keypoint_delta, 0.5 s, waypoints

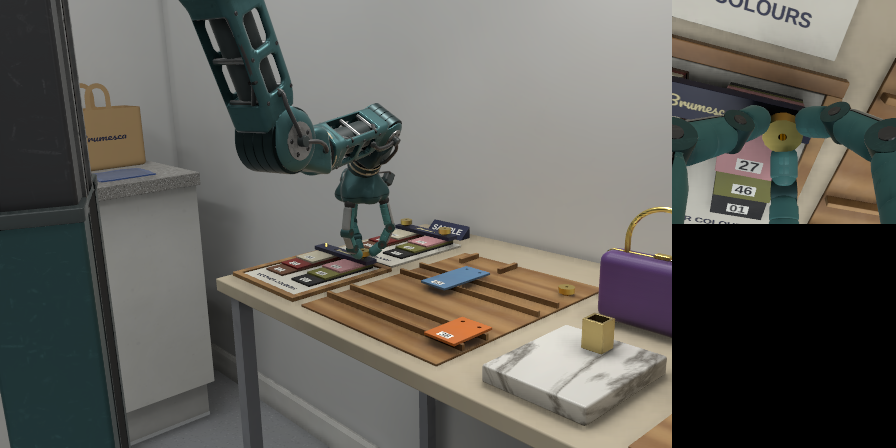R 38 349 1193, 0 100 -1, 40 -1 -92, 20, tips 0 -19 152, 15 9 151, -16 9 152. Base. Camera 1193, -1 24 97, 100 4 0

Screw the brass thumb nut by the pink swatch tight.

R499499499514500511488500494t500497500i502501500m497502500 B500500500
